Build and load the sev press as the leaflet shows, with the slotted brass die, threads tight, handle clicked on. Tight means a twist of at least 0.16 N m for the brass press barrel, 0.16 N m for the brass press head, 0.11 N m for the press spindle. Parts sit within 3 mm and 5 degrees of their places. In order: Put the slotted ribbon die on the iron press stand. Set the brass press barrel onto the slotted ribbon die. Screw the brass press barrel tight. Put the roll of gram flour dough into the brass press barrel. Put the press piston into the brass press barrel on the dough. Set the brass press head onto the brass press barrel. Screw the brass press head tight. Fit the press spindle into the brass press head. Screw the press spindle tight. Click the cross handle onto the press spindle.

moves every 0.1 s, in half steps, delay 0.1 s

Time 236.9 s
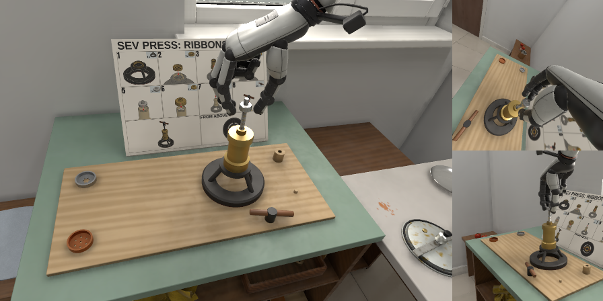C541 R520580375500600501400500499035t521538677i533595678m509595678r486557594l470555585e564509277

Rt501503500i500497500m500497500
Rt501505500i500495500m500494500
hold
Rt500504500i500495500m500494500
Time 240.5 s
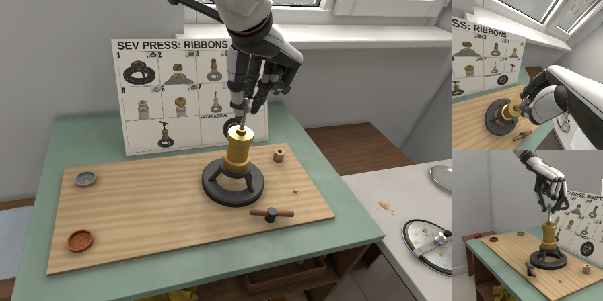C541 R520580375499600501563500577016t521546676i534583678m509583678r486561579l469559572e547490255

R499496498497572497500
R499496498498566499500
R499496498498544499500
R499496498498518499500t504518495i497491497
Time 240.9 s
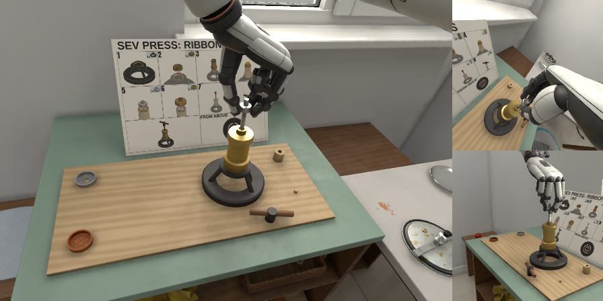C541 R520580375500600501594500533016t521546676i534583678m509583678r486561579l469559572e538505267

hold
R499496498500500500500
Rt503514496i498492497m499492496
hold
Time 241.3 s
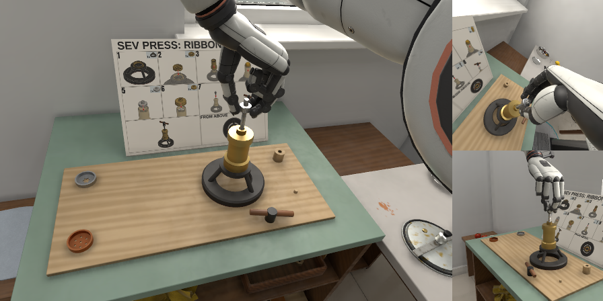C541 R520580375500600500597500525016t522546676i533583678m509583678r486561579l469559572e536510270

Rt502513497m500492497
Rt501505499i500497499m500497499
Rt500499500i500500501m501500500
Ri500501500m500501500
Rt500498500i499501500m500502500
Rt500498499i500502499m500502499
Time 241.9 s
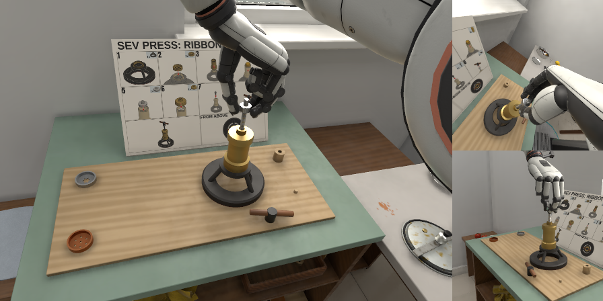C541 R520580375500600500597500525020t522544676i534586679m509585679r486561579l469559572e536510270

Rt500496500i500505500m500505500r500500501l500500501
Rt500493500i500510499m500511499r500499502l500499502
Rt500496501i500508500m500511499r500497509l501497508
Ri500504500m500505499r500498505l501498505
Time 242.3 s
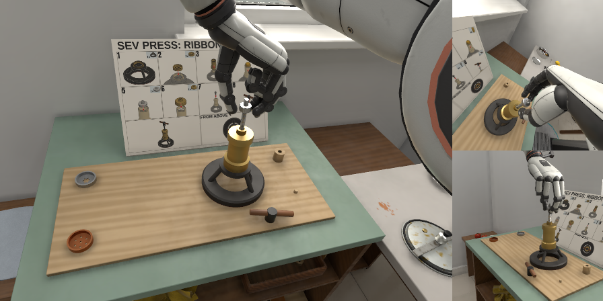C541 R520580375500600500597500525033t522539676i533593678m509593678r486560581l468559574e536510270

R504498499500498500500r500498509l501498508
R504498499500478500500r500499507l501499506
R504498499500452500500
R501496496501438502500
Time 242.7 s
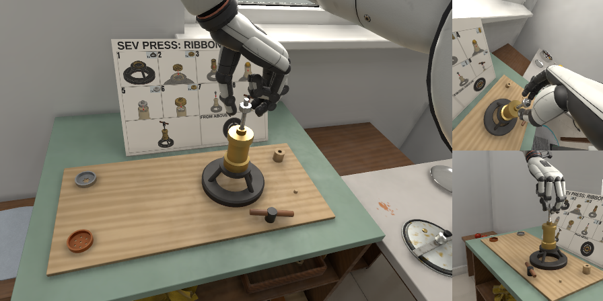C541 R520580375501600499593500536036t522538677i534595678m509595677r486558592l470555583e537507268

R501496496501428502500
R501496498501420502500
R501496498501416504500r500499501
R503496497501412504500
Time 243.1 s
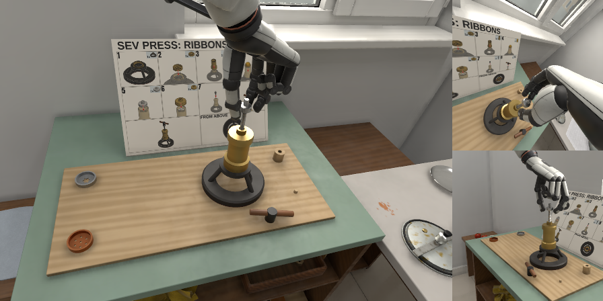C541 R520580375501600498559501580035t522538677i534595678m509595677r486558593l470555584e545492257

R503496497503418503500
R504496499503436503500
R502496499501450504500
R502496499501454504500
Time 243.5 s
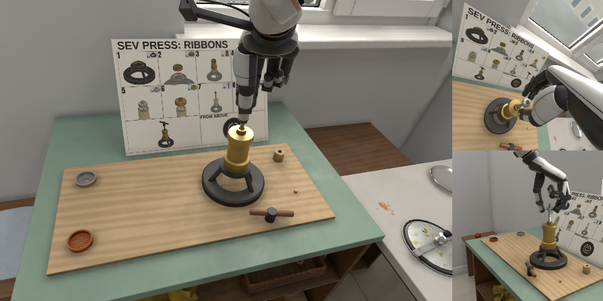C541 R520580375502600499508501600035t522538677i534595678m509595677r486557594l470555584e554484250

R503498497501454504500
R503496497501456504500
R502496499501456504500
R502498499501458504500
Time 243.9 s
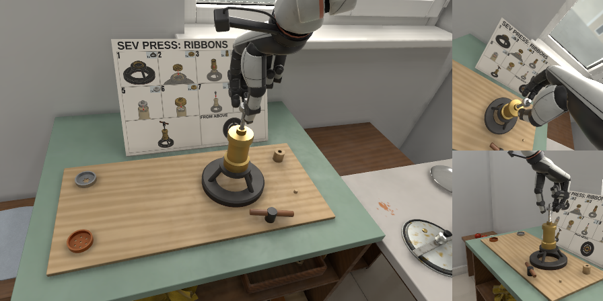C541 R520580375501600500474501597035t522538677i534595678m509595677r486557594l470555584e558483249

R502498499499458504500
R502498499499454502500
R502498499499452502500
R502498499499450504500
